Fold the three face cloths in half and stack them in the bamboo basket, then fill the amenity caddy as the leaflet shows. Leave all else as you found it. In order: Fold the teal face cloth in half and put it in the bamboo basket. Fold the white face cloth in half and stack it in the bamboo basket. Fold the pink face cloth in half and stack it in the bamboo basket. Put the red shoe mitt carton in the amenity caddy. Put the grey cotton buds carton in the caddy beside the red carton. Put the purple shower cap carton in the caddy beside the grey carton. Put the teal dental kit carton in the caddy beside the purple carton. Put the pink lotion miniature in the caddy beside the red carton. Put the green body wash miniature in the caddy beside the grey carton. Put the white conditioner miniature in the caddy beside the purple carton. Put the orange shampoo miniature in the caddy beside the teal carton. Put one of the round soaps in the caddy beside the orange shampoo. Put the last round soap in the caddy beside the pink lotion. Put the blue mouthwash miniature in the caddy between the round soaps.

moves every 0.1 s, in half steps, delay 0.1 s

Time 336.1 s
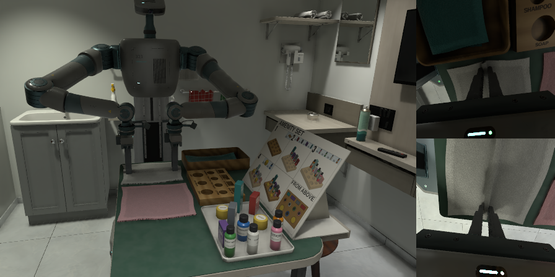C516 R422629559500600500522500403013e339542555 L470629570499600500522500402012e550557600

R499500501500500500495 L501500501501500499495
L501498501
hold
hold
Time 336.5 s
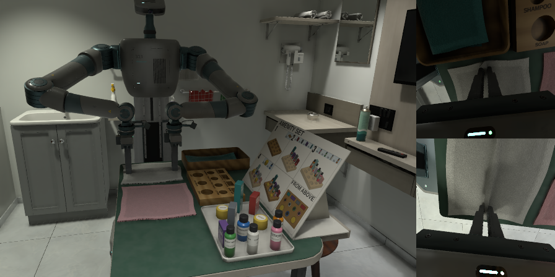C516 R422629559500600500522500403011e339542555 L470629570500600501522501402010e549557600

R499490501500500500496 L500490503500500500497
R499480501 L500480503500500500497
R501464501 L501464501499500499497
R500452503 L499452501499500499497
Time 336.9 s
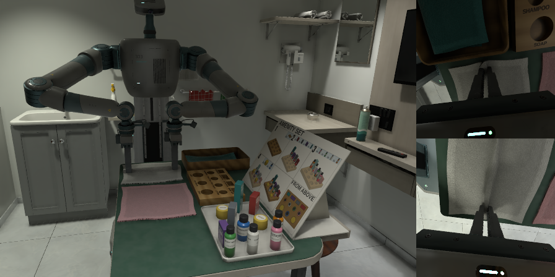C516 R422626558500600500522500403010e339541555 L470626569500600501522501402009e550556599

R500442503 L499442501500500500497
R500436503 L500436503500500500497
R499432501 L501432501500500500497
R499430501 L500430503
